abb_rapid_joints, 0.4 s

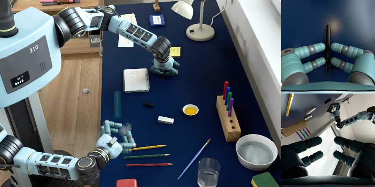R joints 24 -4 -22 76 89 -81 -141, 441 126 130, -22 97 -9, -87 -15 47, 22, tips 19 -19 109, 19 19 109, -19 19 109, -19 -19 109. L joints -45 55 35 110 -141 95 25, 246 591 3, -19 38 -90, 89 45 0, 10, tips 19 13 109, 19 -13 109, -19 -13 109, -19 13 109. Torso joints 615. Camera 1162 -536 1150, -52 54 -66, 74 67 -4
T_ROB_R: MoveAbsJ [24.4,-4.2,-22.1,75.9,88.5,-80.9,-141.1], vmax, fine, tool0;
T_ROB_R: g_MoveTo 21.7;
T_ROB_R: Set_thumb [18.6,-19.1,109.2];
T_ROB_R: Set_index [18.6,18.8,109.1];
T_ROB_R: Set_middle [-18.6,18.8,109.1];
T_ROB_R: Set_ring [-18.6,-18.8,109.1];
T_ROB_L: MoveAbsJ [-44.6,55.3,34.9,109.5,-140.6,95.5,25.1], vmax, fine, tool0;
T_ROB_L: g_MoveTo 9.8;
T_ROB_L: Set_thumb [18.6,12.6,109.4];
T_ROB_L: Set_index [18.6,-13.3,109.0];
T_ROB_L: Set_middle [-18.6,-13.3,108.9];
T_ROB_L: Set_ring [-18.6,13.4,108.9];
Set_torso [614.6];

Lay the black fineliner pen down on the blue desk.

T_ROB_R: Set_thumb [18.6,-19.2,108.9];
T_ROB_R: Set_index [18.6,18.9,109.2];
T_ROB_R: Set_middle [-18.6,18.9,109.2];
T_ROB_R: Set_ring [-18.6,-18.9,109.2];
T_ROB_L: g_MoveTo 0.0;
T_ROB_L: Set_thumb [18.6,4.5,109.4];
T_ROB_L: Set_index [18.6,-5.4,109.0];
T_ROB_L: Set_middle [-18.6,-12.0,109.2];
T_ROB_L: Set_ring [-18.6,12.1,109.2];
